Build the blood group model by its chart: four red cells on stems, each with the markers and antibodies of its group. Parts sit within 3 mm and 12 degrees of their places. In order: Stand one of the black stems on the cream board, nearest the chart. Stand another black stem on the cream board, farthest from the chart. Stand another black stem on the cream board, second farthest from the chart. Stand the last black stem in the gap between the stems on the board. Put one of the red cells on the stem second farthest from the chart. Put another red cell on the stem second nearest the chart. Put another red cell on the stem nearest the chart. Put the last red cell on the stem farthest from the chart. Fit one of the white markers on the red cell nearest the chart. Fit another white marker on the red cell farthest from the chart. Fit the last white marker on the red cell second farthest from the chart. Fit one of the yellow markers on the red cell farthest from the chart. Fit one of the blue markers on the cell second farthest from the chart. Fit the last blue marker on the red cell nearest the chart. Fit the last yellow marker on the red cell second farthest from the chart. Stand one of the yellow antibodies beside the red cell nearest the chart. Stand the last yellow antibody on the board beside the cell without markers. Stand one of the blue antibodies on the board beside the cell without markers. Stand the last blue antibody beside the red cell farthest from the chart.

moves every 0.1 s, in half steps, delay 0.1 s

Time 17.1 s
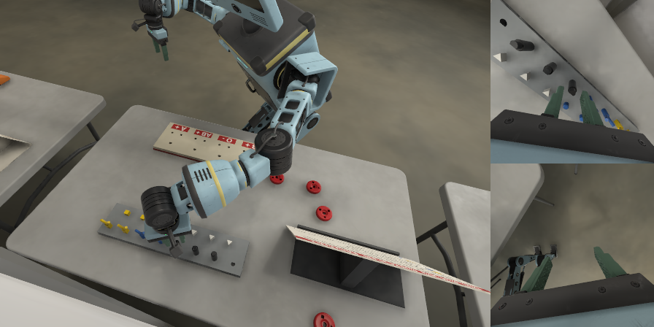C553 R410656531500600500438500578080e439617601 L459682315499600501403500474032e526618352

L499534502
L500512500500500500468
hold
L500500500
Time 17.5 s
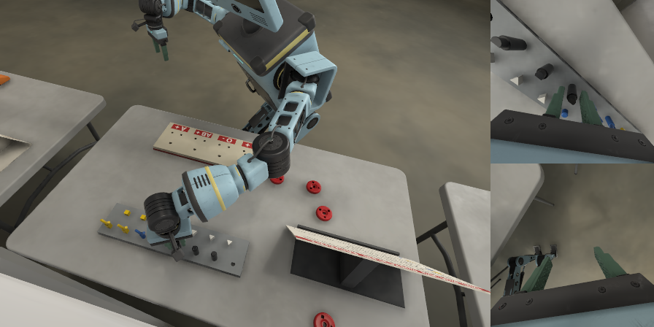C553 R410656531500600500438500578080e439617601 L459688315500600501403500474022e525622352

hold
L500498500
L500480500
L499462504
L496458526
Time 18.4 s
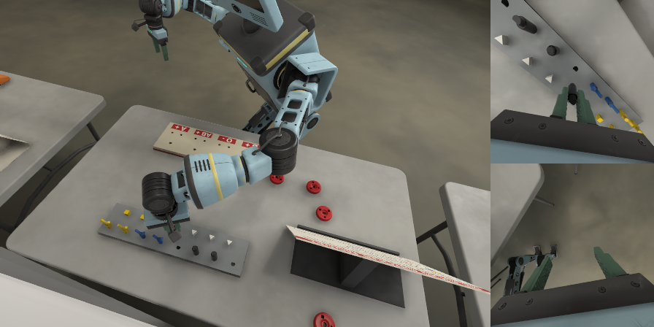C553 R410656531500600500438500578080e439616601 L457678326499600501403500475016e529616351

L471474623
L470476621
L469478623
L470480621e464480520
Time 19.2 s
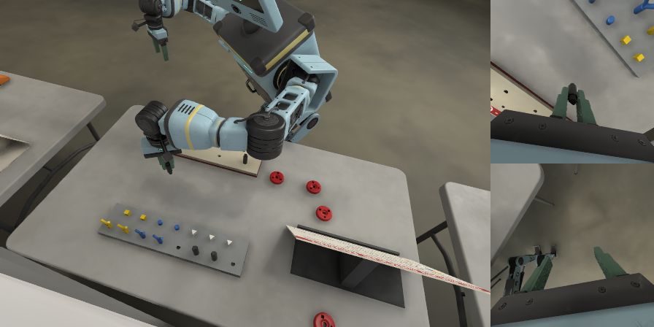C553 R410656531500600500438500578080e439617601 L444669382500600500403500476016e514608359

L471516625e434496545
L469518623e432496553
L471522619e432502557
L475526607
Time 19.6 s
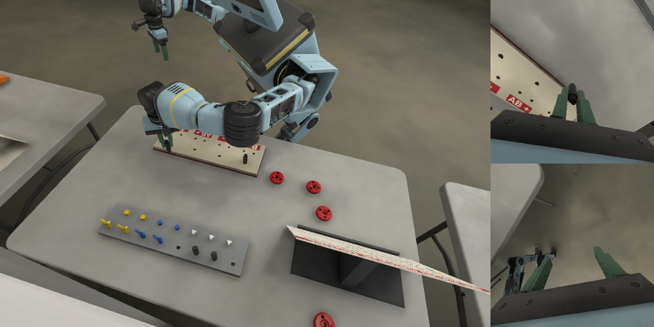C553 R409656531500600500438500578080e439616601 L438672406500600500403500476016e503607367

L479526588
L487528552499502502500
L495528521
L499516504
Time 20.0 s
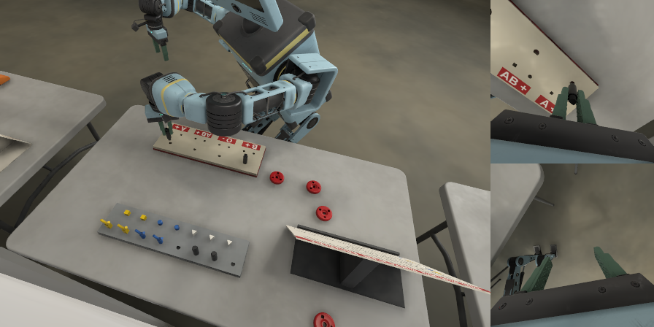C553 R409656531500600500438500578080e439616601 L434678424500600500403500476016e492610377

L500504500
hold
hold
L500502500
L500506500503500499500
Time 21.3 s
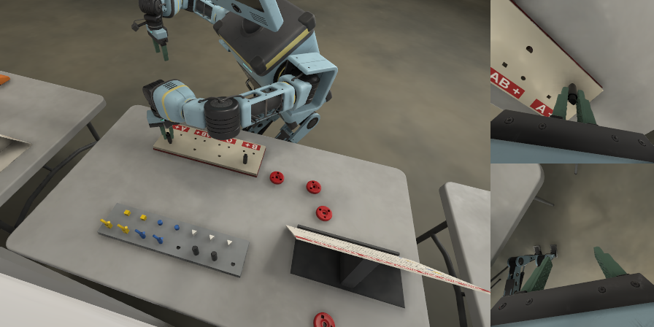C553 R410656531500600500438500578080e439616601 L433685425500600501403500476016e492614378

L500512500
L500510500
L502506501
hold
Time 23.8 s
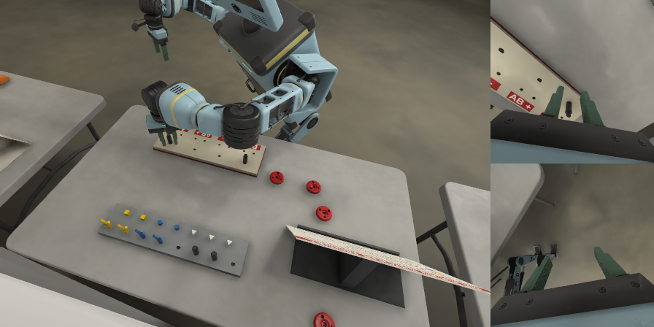C553 R410656531500600500438500578080e439616601 L441673403500600501403500476032e507609364

L541488385
L540488387
L539490391
L537496396
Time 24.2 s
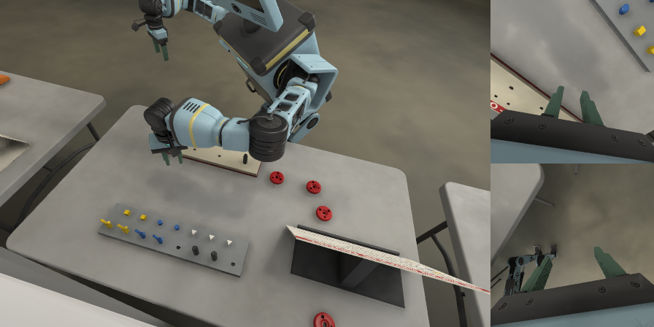C553 R410656531500600500438500578080e439616601 L450670379499600501403500476032e523608354

L537502401e548504482
L539506397501498498500e547506484
L539508391e542510487
L540512387e539510490
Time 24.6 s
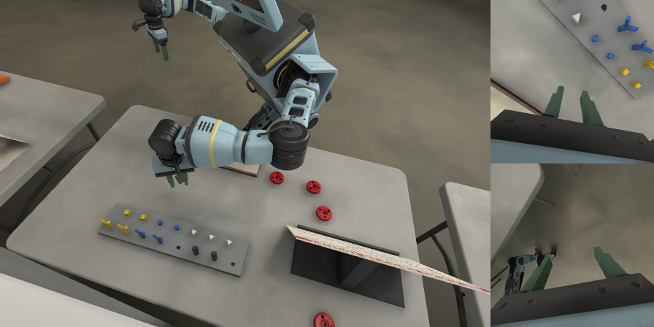C553 R410656531500600500438500578080e439616601 L458670356500600502403500475032e534610350

L541512385e532510492
L541512385e525510496
L539514389
L536518398
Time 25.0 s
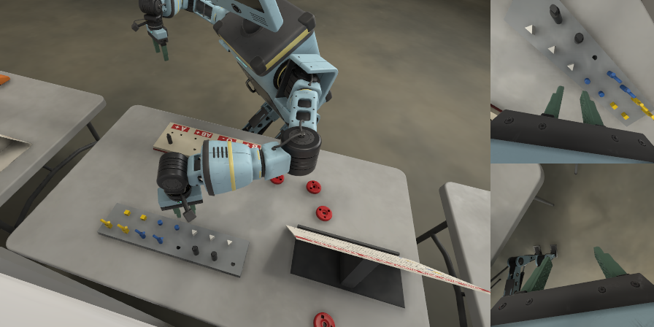C553 R410656531500600500438500578080e439617601 L467673331500600502403500475032e541612348

L532522412
L519522443497498501500
L510522472
L503512491498500499500
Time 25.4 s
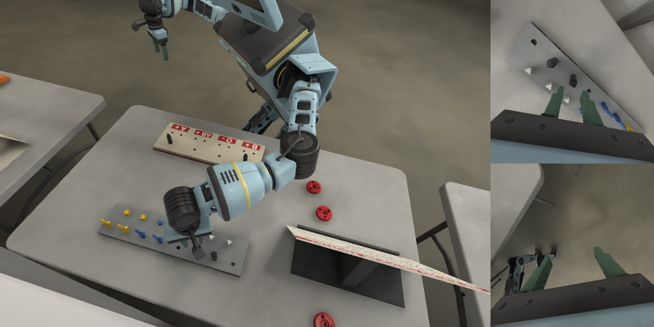C553 R410656531500600500438500578080e439616601 L474677313499600502403500474032e541616348

hold
L500500500
hold
L500502500
L500514500
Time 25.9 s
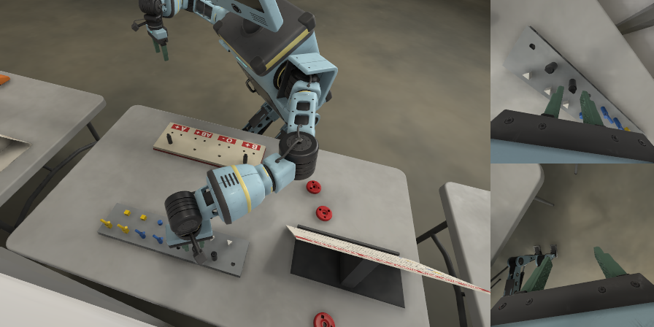C553 R410656531500600500438500578080e439616601 L474679311500600501403500474032e541616348

L500530500
L498540499
L497540501
L499528502497500501500
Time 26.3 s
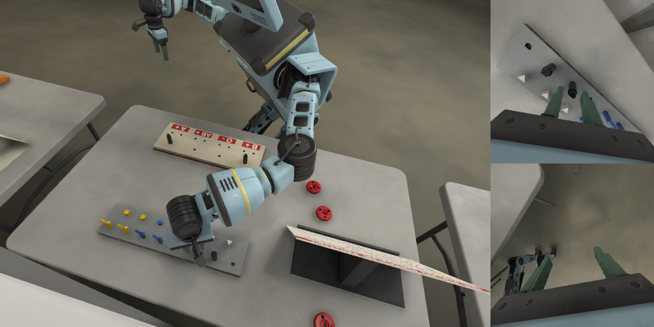C553 R410656531500600500438500578080e439616601 L474685311500600501403500474032e540620348

L502512501497500501468
hold
L500500500
hold
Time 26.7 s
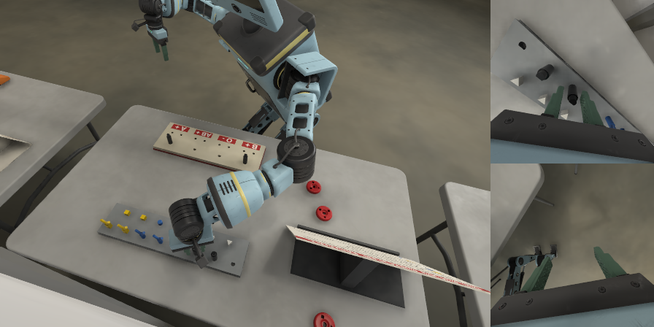C553 R410656531500600500438500578080e439616601 L474688311499600500403499474032e541620348

hold
hold
hold
hold
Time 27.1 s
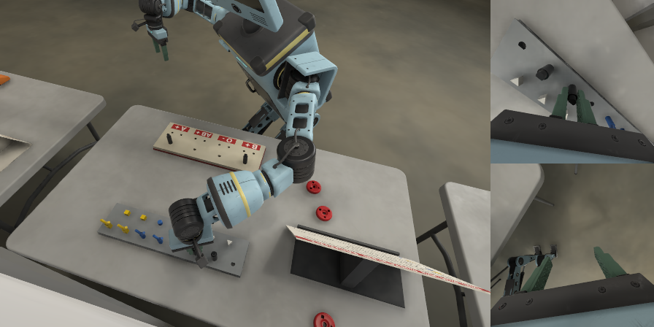C553 R410656531500600500438500578080e439616601 L474688311499600500403499474017e541620348

L500498500
L500482500
L499464502
L497458522
L494464549
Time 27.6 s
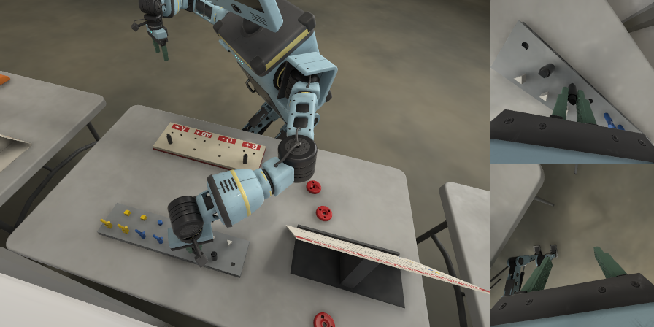C553 R410656531500600500438500578080e439616601 L474684312499600500403499474016e541619348

L488468578e522476497
L485470601503500499500
L485472615
L483474619
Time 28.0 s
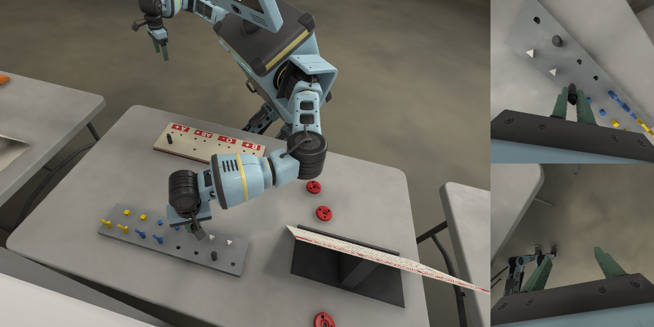C553 R410656531500600500438500578080e439617601 L472677327499600500403499475016e545614347

L483476619
L483476621e482484504
L483480621502502501500e475480506
L483486619e463482509
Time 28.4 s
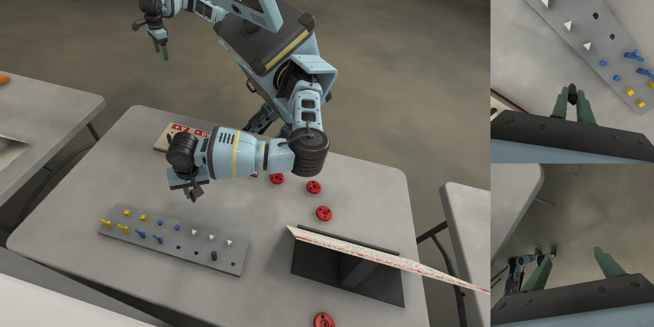C553 R410656531500600500438500578080e439617601 L469671353500600500403500475016e545611348

L483496619
L483506621
L483516621
L483518619e431496523
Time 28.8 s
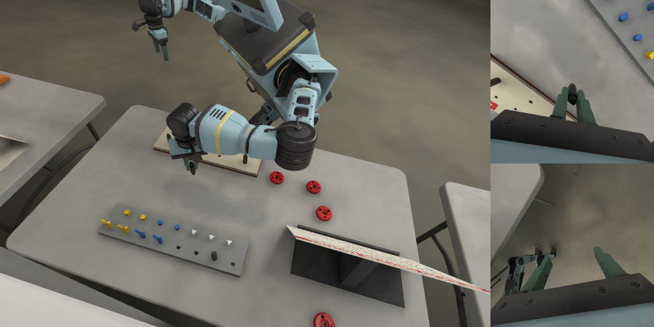C553 R410656531500600500438500578080e439616601 L465670379500600500403500475016e535609350

L483522619503502499500e425496530
L484526617e420498537
L486530605
L488528585
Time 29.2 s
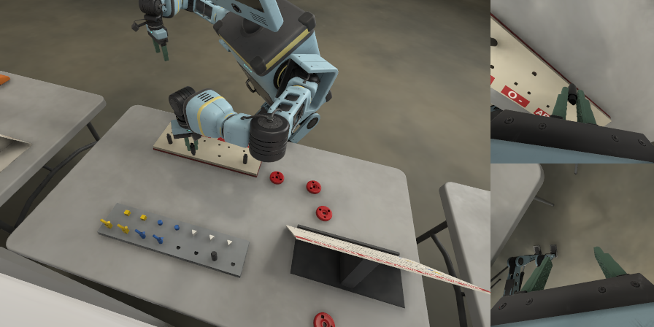C553 R410656531500600500438500578080e439616601 L462675405501600501403501476016e519608356

L494528551
L497526520
L499518504
hold
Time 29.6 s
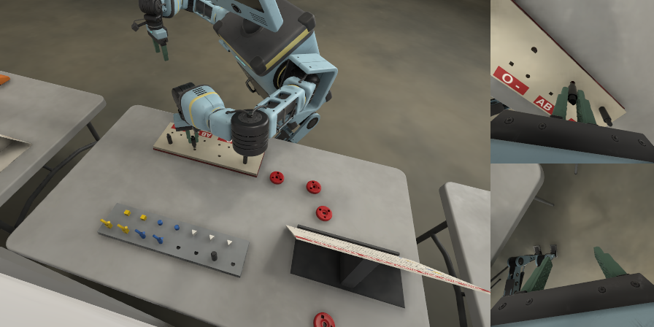C553 R409656531500600500438500578080e439616601 L460681417501600501403501476016e510611361

hold
hold
hold
L501504498
L500508500
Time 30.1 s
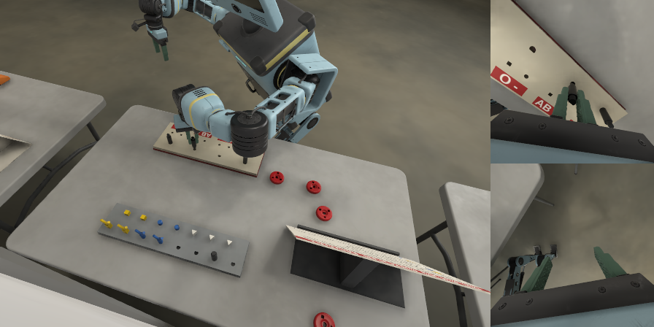C553 R410656531500600500438500578080e439616601 L460682417500600501403501476016e510611361

L500510500
L500510500
L500512500
L500512500
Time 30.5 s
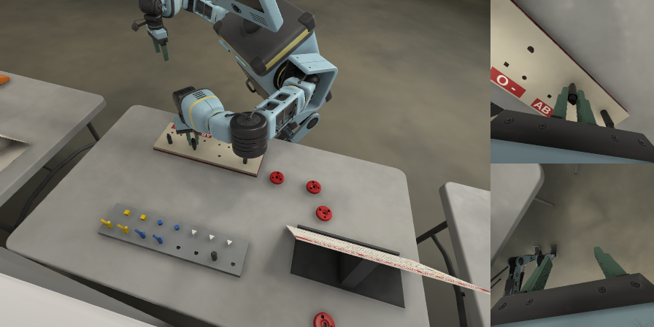C553 R410656531500600500438500578080e439617601 L460684417500600501403501476016e510613361

L502512501
L502512501
L502512501
L502510501
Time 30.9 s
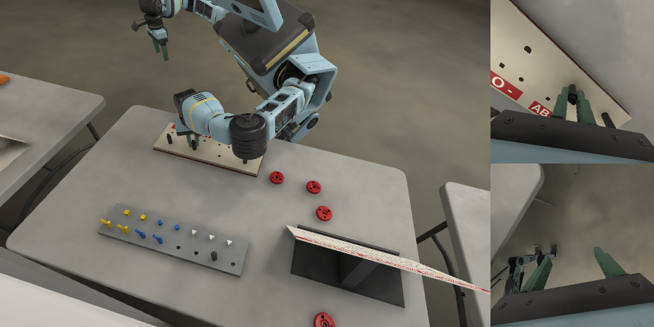C553 R409656531500600500438500578080e439617601 L460686417500600501403500476016e510614361

hold
hold
L500500500500500500500
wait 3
L500500500500500500512
hold
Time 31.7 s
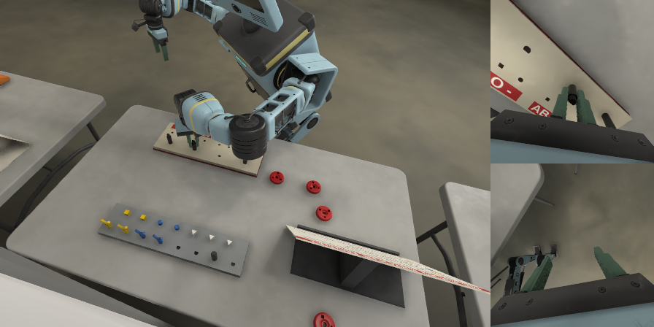C553 R410656531500600500438500578080e439617601 L460687417500600501403500476017e509614361

hold
hold
L500498500
L500490500
L500480500
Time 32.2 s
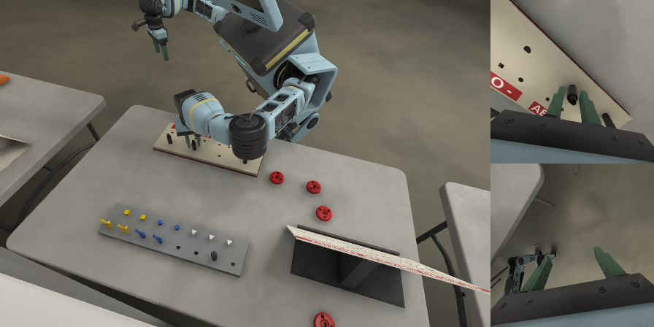C553 R410656531500600500438500578080e439616601 L460686417500600501403500476028e509614361

L502466501501500498500
L502456494501500498504
L507458473
L515468444
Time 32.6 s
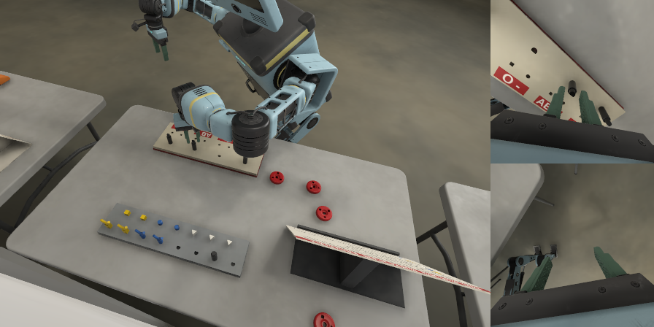C553 R409656531500600500438500578080e439616601 L461677415500600501403501476032e512610360

L523476413
L528480391e585494461
L532482380e592496463
L534484381e588502470
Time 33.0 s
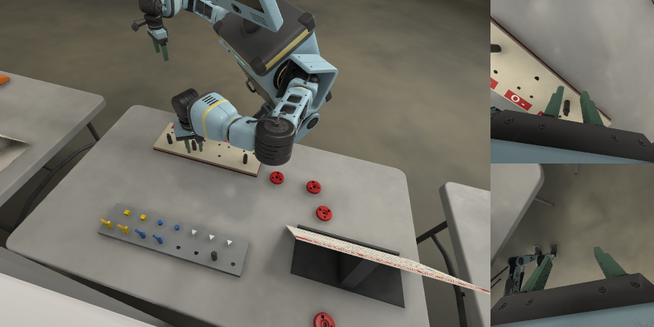C553 R410656531500600500438500578080e439617601 L465673396500600501403500476032e525609353

L534486379498498499500e584506477
L532488380e573506484
L531490382e567506489
L527492387
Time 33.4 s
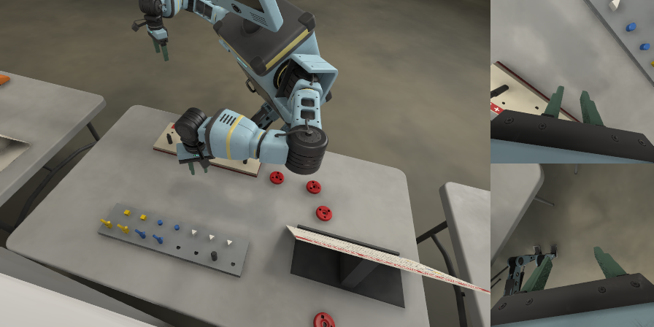C553 R410656531500600500438500578080e439617601 L472670370500600501403500476032e544610348

L530502386
L532508380
L532510380
L532510378
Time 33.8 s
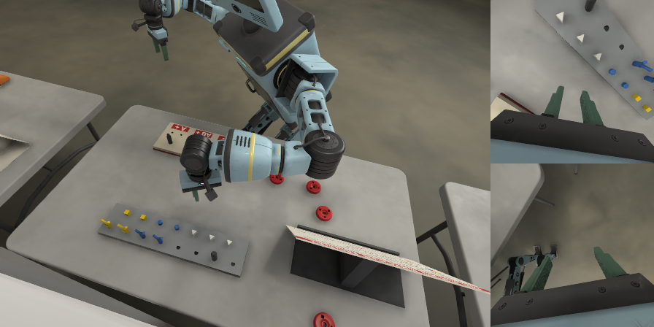C553 R410656531500600500438500578080e439617601 L480671341500600501403500475032e556614346

L532514380497498501500e511506497
L531516382e501502498
L527518393e490502499
L522520410
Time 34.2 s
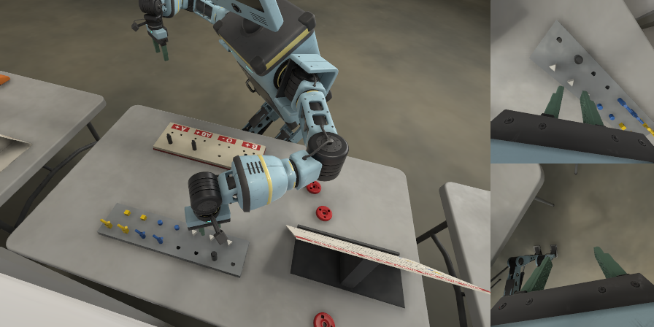C553 R410656531500600500438500578080e439616601 L486674318499600501403499474032e557615346

L513522443
L505522472
hold
hold
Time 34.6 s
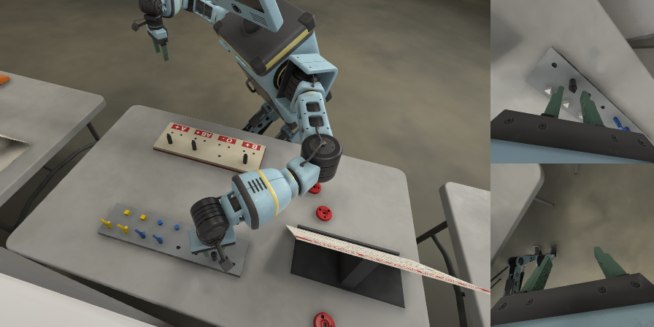C553 R410656531500600500438500578080e439616601 L489679307499600501403499475032e554616346

hold
L500500500
L500504500
L500518500
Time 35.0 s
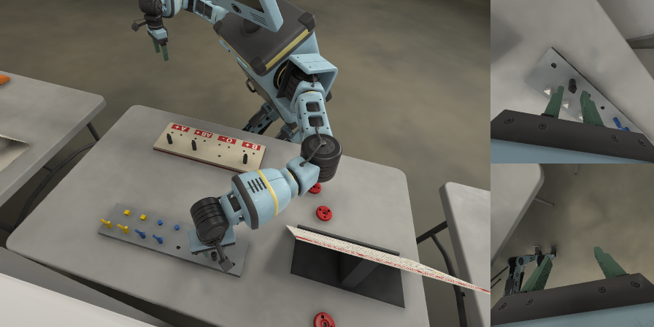C553 R410656531500600500438500578080e439616601 L489679307499600500403499475032e554616346

L498532499
L498540499
L499540502
L500526500
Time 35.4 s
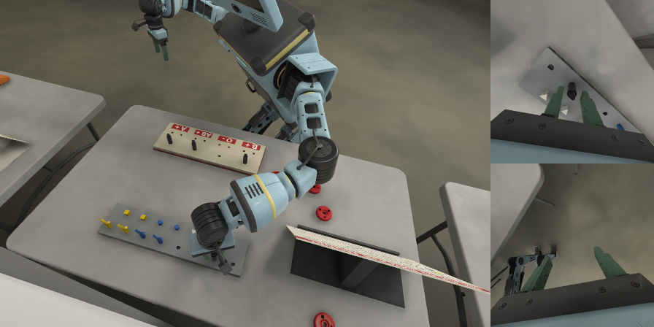C553 R410656531500600500438500578080e439616601 L488686307499600500403499475032e553618346

L500510500498500499468
L500502500
L500500500500500500500
hold
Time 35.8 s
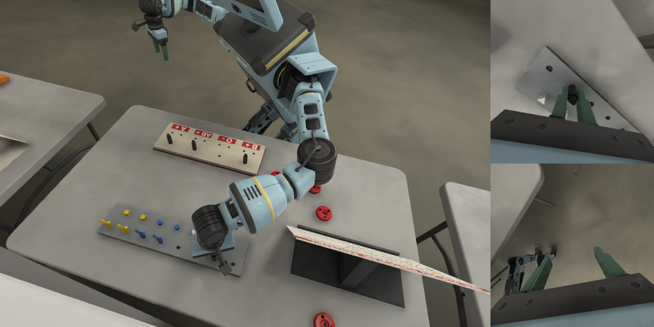C553 R410656531500600500438500578080e439616601 L488688307499600500403499474016e553620346

L500496500
L500478500
L500460506
L500458532
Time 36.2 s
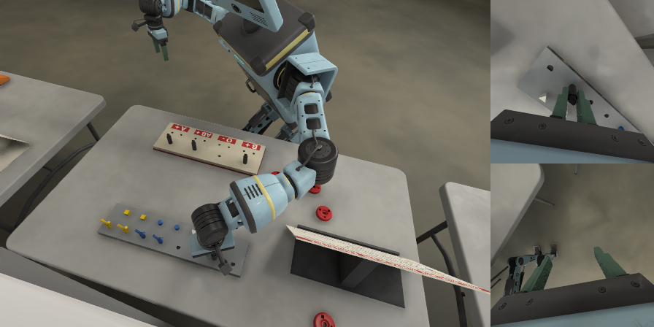C553 R409656531500600500438500578080e439616601 L488685307499600500403499474016e553619346

L499464561
L497466592
L497466615503500499500
L498470626e525488500
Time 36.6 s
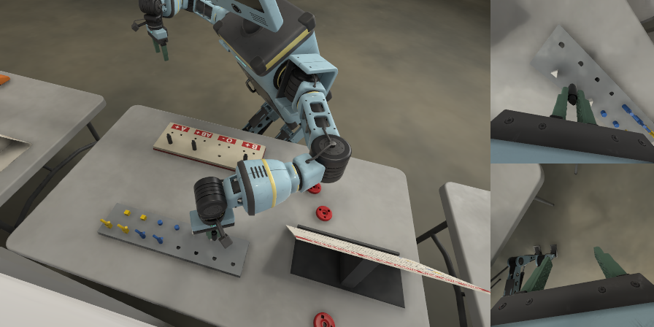C553 R410656531500600500438500578080e439616601 L488676326500600499403499475016e562616346

L497472630e516486501
Re502498501 L497476630e506488502
L495478629e496490501
L495488627503502499500e479492499
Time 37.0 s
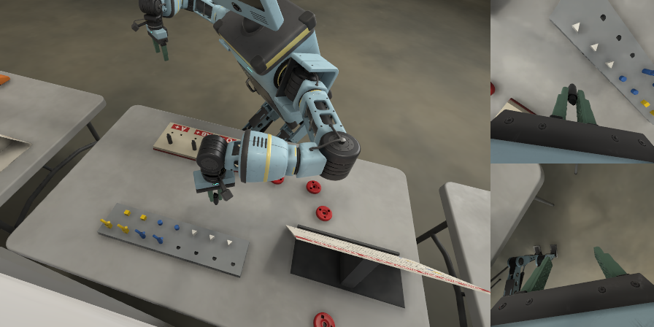C553 R410656531500600500438500578080e439616601 L487670354500600499403499475016e563613347

L497498630e471490499
L497510630e456490500
L496518632e441490501
L494524631e427490503
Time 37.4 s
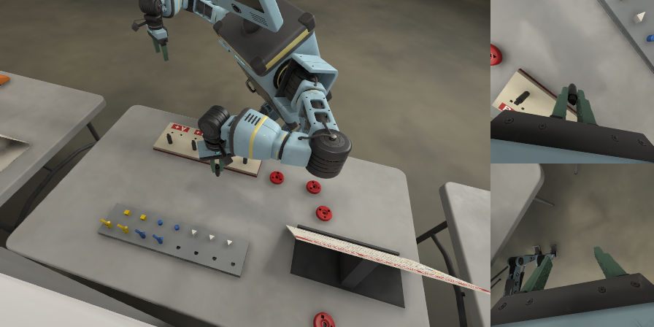C553 R410656531500600500438500578080e439617601 L487671379500600500403500476016e558612347

L495528629503502499500
L497532615
L499534592
L498532556
